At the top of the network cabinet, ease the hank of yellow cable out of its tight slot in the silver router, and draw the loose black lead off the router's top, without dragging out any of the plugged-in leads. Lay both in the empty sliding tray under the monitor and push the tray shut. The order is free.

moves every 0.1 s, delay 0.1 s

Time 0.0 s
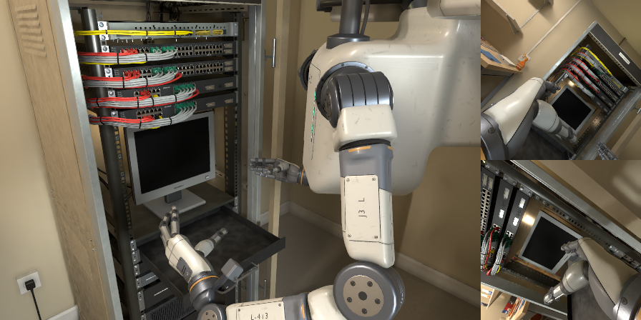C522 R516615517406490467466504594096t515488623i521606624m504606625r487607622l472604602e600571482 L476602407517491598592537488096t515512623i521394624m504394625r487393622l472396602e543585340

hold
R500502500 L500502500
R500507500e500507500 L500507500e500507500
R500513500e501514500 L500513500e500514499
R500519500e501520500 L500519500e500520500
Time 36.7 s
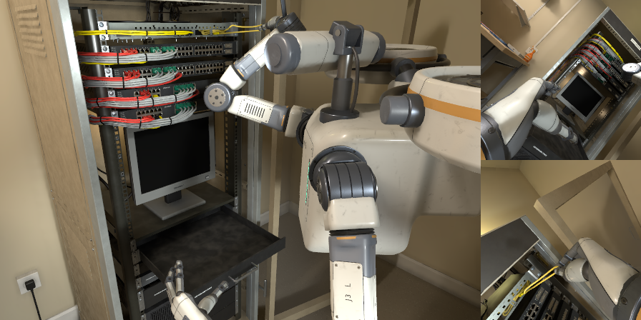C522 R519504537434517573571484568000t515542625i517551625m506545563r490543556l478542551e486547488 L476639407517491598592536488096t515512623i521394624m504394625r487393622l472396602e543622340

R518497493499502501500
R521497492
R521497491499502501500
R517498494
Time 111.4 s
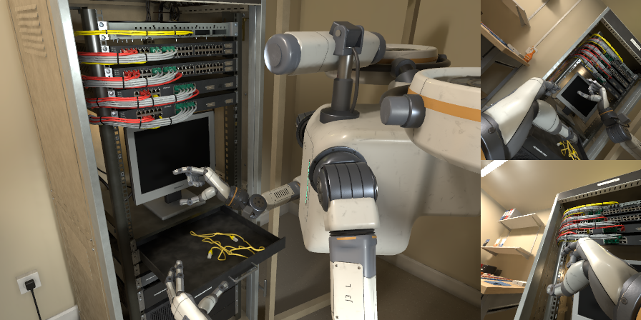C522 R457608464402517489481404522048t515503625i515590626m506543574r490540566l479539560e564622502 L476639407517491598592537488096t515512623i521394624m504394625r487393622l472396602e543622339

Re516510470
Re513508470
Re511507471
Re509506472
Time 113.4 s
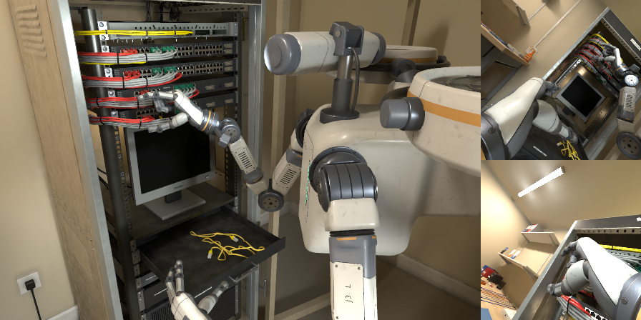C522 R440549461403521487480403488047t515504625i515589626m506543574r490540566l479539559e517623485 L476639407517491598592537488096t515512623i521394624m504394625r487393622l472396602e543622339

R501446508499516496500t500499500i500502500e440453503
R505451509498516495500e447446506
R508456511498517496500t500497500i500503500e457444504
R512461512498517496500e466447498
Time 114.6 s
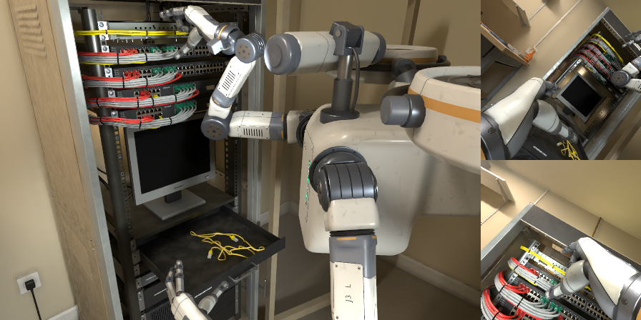C522 R458506481423539551467408522062t515494625i515600626m506543574r490540566l479539559e483563484 L476639407517490598592537488096t515512623i521394624m504394625r487393622l472396602e543622339

R515492533496511497500t500497499i500502499e499493497
R511497533496508497500i500502499e500498501
R510500534496506498500t500498500i500504499e502500509
R509502535496505498500t500498500e502502508
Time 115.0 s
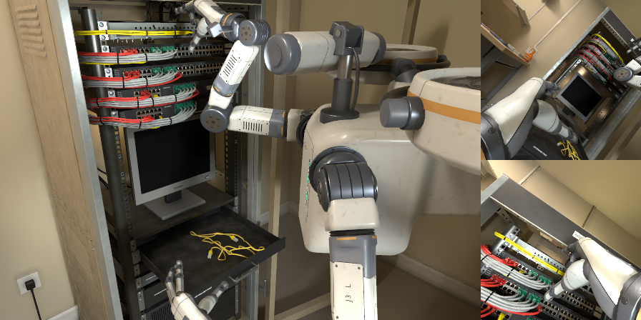C522 R463504496432546557467411532064t515492624i515599626m506543574r490540566l479539559e483561485 L476639406517491598592537488096t515512623i521394624m504394625r487393622l472396602e543622340

R509504536496504498500t500499500e501504504
R508505535496503498500t500498499i500503499e502504507
R508504535496503499500t500499500i500501500e501504505
R507504532496503499500t500497499i500502499e501501502
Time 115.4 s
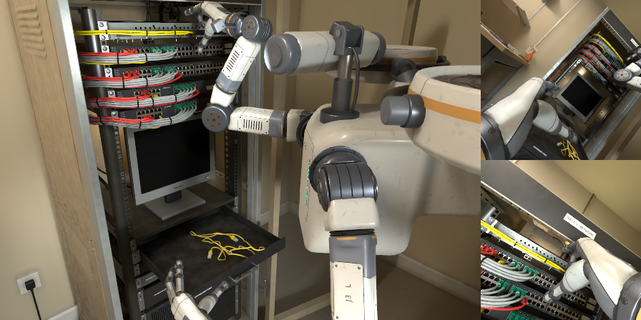C522 R467506511436552557466415540069t515490623i515604624m506543574r490540566l479539559e484562487 L476639407517491598592537488096t515512623i521394624m504394625r487393622l472396602e543622339

R505504526497503498500e500500499
R503502517498502499500t500499500e500499499
Ri500501500
hold
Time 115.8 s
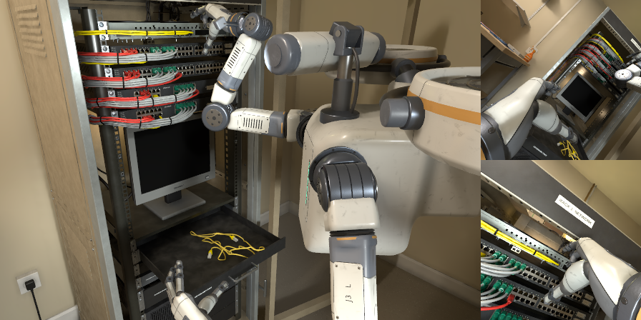C522 R469507519438555557466417543072t515488623i515606624m506543574r490540566l479539559e484562487 L476639407517491598592537488096t515512623i521394624m504394625r487393622l472396602e543622339

hold
R499500501
R493499507499500498500
R487499514498500497500
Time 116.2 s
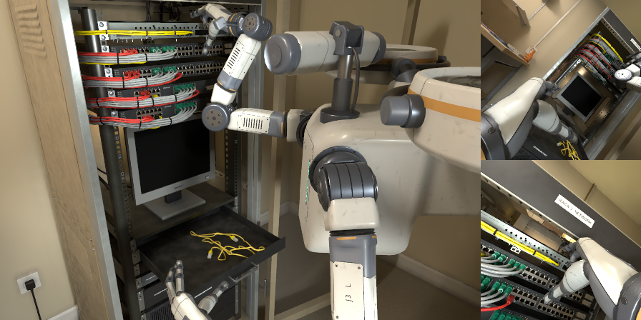C522 R467507521439556556465418544071t515488623i515605624m506543574r490540566l479539559e484562487 L476639407517491598592537488096t515512623i521394624m504394625r487393622l472396602e543622340

R483498518497501497500
R483498519497501497500
R484498517498500498500
R487500513499500498500
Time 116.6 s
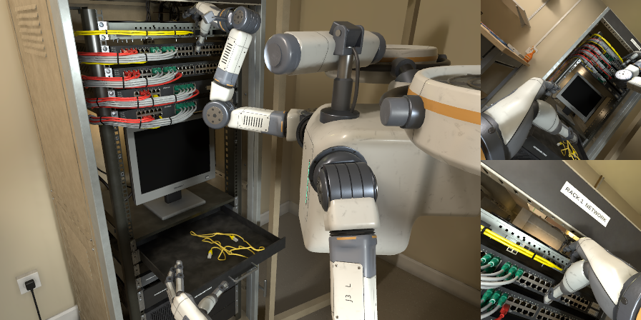C522 R460507528442560555462421547071t515488623i515605624m506543574r490540566l479539559e484561489 L476639407517491598592537488096t515512623i521394624m504394625r487393622l472396602e543622340

R491501509498500498500
R496501504498500498500
R499501501498500498500
R501501499498500498500
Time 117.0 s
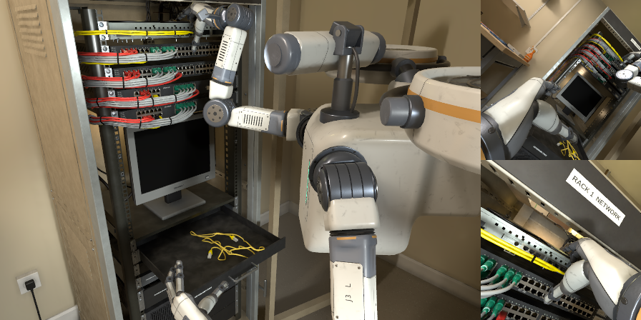C522 R458507530444564553459423550071t515488623i515605624m506543574r490540566l479539559e485560490 L476639407517491598592537488096t515512623i521394624m504394625r487393622l472396602e543622340

R504501498t500505502i500495502m500500499
R507500497t500504501i500496501m500500501
R509500496501500501500t500505501i500496501m500500501
R510499497t500504501i500495501m500501500
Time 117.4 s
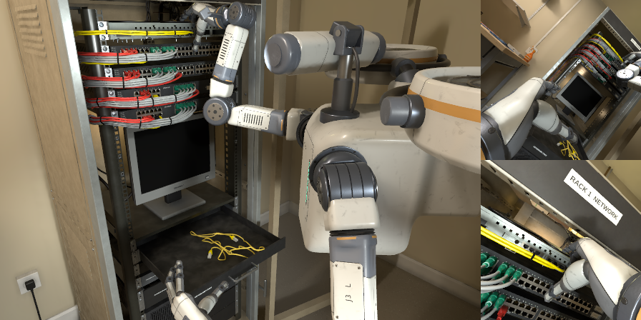C522 R461508529444564552459424550065t515492624i515601625m506543575r490540566l479539559e485559490 L476639407517491598592537488096t515512623i521394624m504394625r487393622l472396602e543622340

R510499498502500502500t500508502i500490502m500500497r500500498l500500498
R510499499502500502500t500503500i500494500m500500499r499500500l500500501
R510500500501500501500m500500501r500500501l500500501
R511500500501500501500t500500499i500499499r500500501l500500501
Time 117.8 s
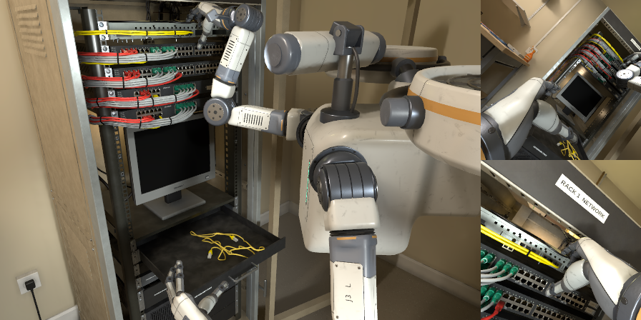C522 R465507528443562554461422548056t515498625i515593626m506544573r490540566l479539560e485560490 L476639407517491598592537488096t515512623i521394624m504394625r487393622l472396602e543622340

R511500501501500501500t500502499i500498500m500500501
R510500501501500501500t500504500i500495500
R509500501t500504500
R509501502501501501500t500505500i500495500e499500497
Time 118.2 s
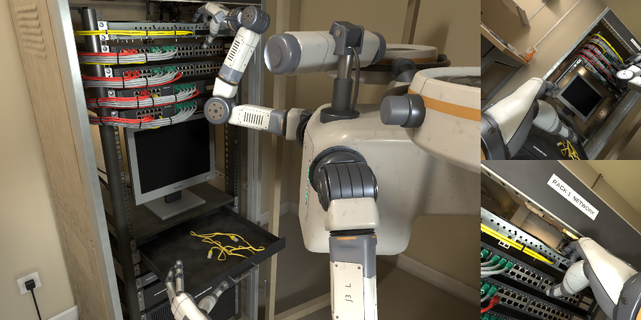C522 R469507529442560555462420547050t516501625i515589625m506544574r490540566l479539560e485559491 L476639407517491598592537488096t515512623i521394624m504394625r487393622l472396602e543622340

R509501502501502501500i500496500e498499494
R508500502501502501500t500509500i500495500e498499494
R506500502501502502500t500504500i500495500e498501495
R505501502501502502500t500504500i500495500e498502494
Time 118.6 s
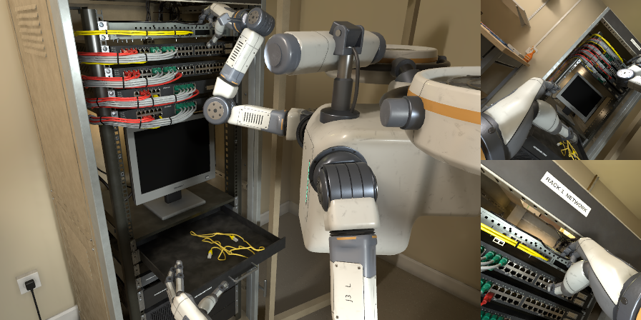C522 R473507530442558557465419547040t516509625i515584625m506544574r490540566l479539560e484559489 L476639407517491598592537488096t515512623i521394624m504394625r487393622l472396602e543622339

R504501501501502501500t500503500
R503501500502501501500i500496500
R503500500502501501500t500503500
R502500501501501501500t500504500i500497500
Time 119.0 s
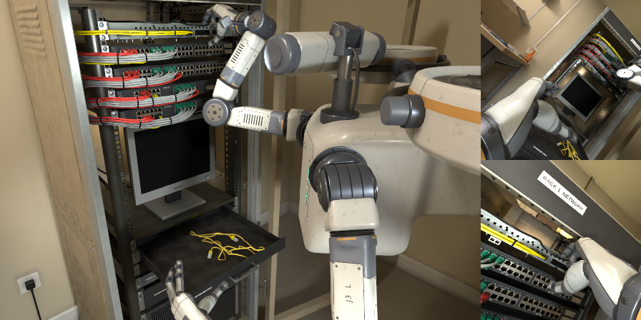C522 R474507530442555560468417545035t515511625i515579625m506544574r490540566l479539560e484560488 L476639407517491598592537488096t515512623i521394624m504394625r487393622l472396602e543622339

R502500501501501501500
R502501500501501501500t500504500i500497500
R502501500502501501500t500504500
R502500500502501502500t500504500i500496500
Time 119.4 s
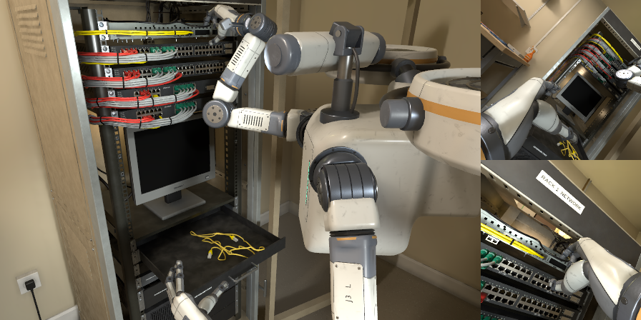C522 R475508531442553562469416544028t515516625i515576625m506544574r490540566l479539560e484562489 L476639407517491598592537488096t515512623i521394624m504394625r487393622l472396602e543622339

R502500500501501502500t499500500i500499500
R502500500501501501500t500504499i500495499m500500499r500500499l500500499
R502500500501502501500t500504500i500497500m500499500r499500500l501500500
R502500500501502501500t500504500i500496500m500500499r500500499l500500499
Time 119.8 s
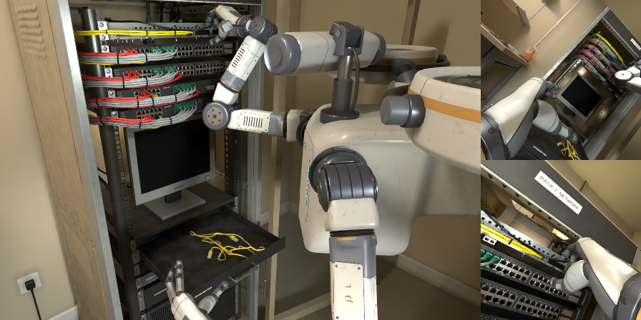C522 R476507531442551564472414543022t515520624i515572625m506543574r490540566l479539559e484563489 L476639407517491598592537488096t515512623i521394624m504394625r487393622l472396602e543622339

R502500500501501501500t500503500i500499500m500500501r500500501l500500501
R502500500502501501500t500504499i500496499m500501500r500501500l500501500
R501500501502501501500t500502500i500499500r500500501l500500501
R501500500501501501500t500503500i500497500m500500499r500500499l500500499
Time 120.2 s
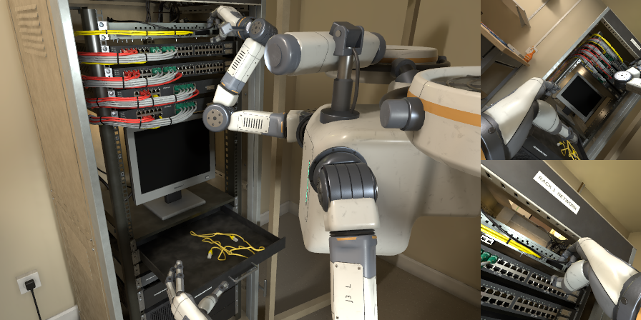C522 R477507531443548566474413542017t515524624i516569625m506544574r490540566l478539560e484565489 L476639407517491598592537488096t515512623i521394624m504394625r487393622l472396602e543622339

R501500500501501501500i499499501m500500501r500499500l501500500
R501500500501501501500t500503500i500497500m500499500r500500499
R501500500501501501500t500501500i500499500m500500501r500500501
R501500500501501501500t500504500i501495499m500500499r500501500
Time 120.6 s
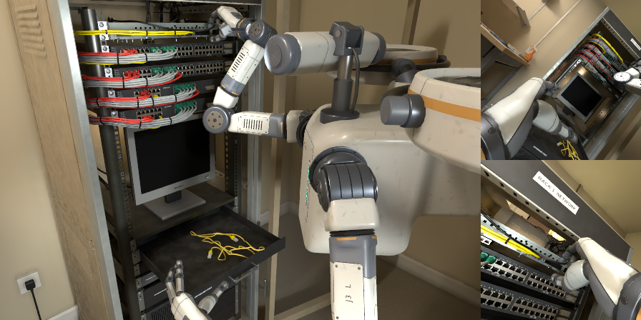C522 R477507531443547567476412541013t516526624i515567625m506543574r490540566l479539559e484566489 L476639407517491598592537488096t515512623i521394624m504394625r487393622l472396602e543622339

R501500500502501501500t499501500i499498500m500501500
R501500500t500503499i500496499r500500499
R501500500501501501500t500499500i500501500m500500501r500499500
R502500500501501502500t500504499i500496499m500500499r500500499l500500499
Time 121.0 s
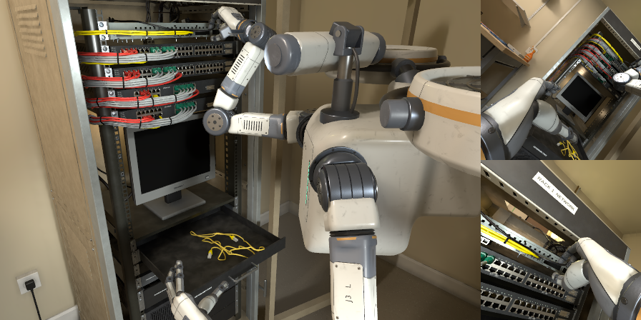C522 R478507531443544569478411539010t515529624i516564625m506544574r490540566l479539560e484567489 L476639407517491598592537488096t515512623i521394624m504394625r487393622l472396602e543622339

R501500499501501502500t500502501i500498501m500500501r500500501l500499500
R501499500501501501500t500503501
Rt500502501i500497501m500500501r500500501l500500501
Rt499504500i500495500
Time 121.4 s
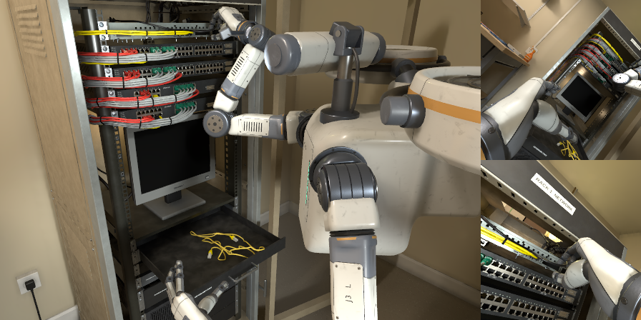C522 R478507531443542571480410538006t515532625i516562626m506544575r490540566l479539560e484568489 L476639407517491598592537488096t515512623i521394624m504394625r487393622l472396602e543622339

Rt500505500i501494500
Rt500505500i501493500
Rt500505500i501494500
Rt500505500i501493499
